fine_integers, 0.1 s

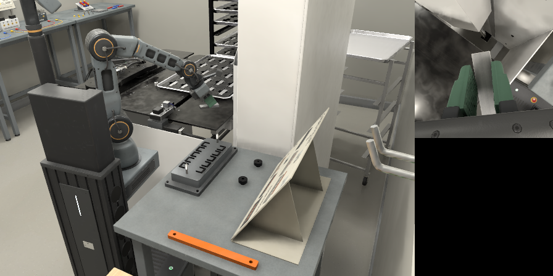R 347 -286 1030, 34 -41 -84, -78 -63 -1, 21. Base. Camera -981 -821 1660, 80 34 -49, 37 -93 -3
34717,-28633,103024,25341,-12205,7410,2066,0,0,0

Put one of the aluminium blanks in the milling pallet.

29666,-31006,103147,24203,-13701,6977,1001,-2,0,5
